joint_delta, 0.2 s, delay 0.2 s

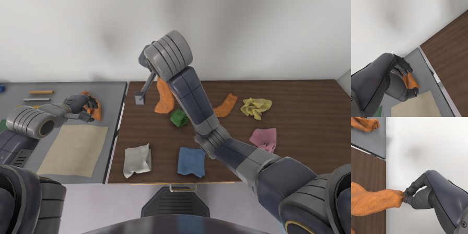R joints -26 52 -20 103 -6 -104 -21, 498 52 1142, 50 -29 -82, 61 78 10, 0, tips 16 41 125, 22 52 126, 8 51 126, -12 47 122, -28 49 109. L joints 101 62 -96 121 45 -54 25, 435 341 982, 20 0 -98, -98 -2 -20, 40, tips 15 -19 125, 21 -74 125, 4 -74 125, -12 -75 122, -27 -77 109. Torso joints 623. Base. Head 0 57. Camera 102 2 1471, 54 0 -84, 0 -100 0

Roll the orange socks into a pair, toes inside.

R515494507514509498486500t504541476i496476488m497488493r500500500l500500500 L500500500500500500500499t500500500i500500500m500500500r500500500l500501500
